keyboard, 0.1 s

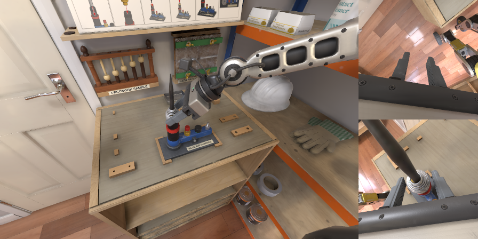R -22 291 323, -70 71 8, 12 1 99, 54. L -363 231 111, 0 100 0, 85 0 -53, 35. Base. Head -13 44. Camera 470, 0 69 72, 100 0 0

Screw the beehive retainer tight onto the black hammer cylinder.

R> d1 s1 q3
